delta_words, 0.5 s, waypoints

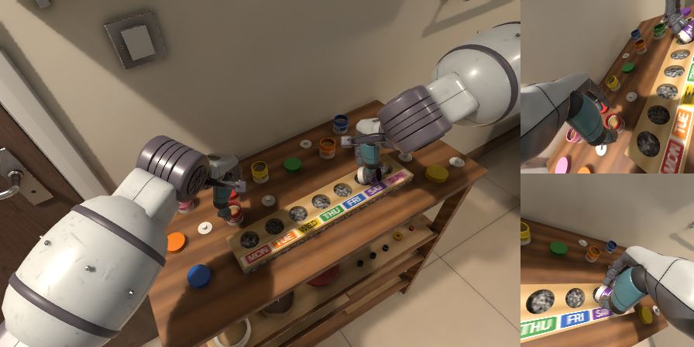R 191 536 501, 1 100 0, 5 0 100, 27, tips 21 32 154, 30 80 154, 6 81 154. L -128 534 427, 0 100 -1, -15 -1 -99, 56, tips 21 -19 153, 30 -96 155, 6 -96 154. Camera 609, -8 73 68, 99 11 0

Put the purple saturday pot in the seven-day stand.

R right 3 up 6 near 1 cw 3 tipleft 2 open 16t500492499i500511500m500510500 L right 0 open 1t500500500i500500500m500500500
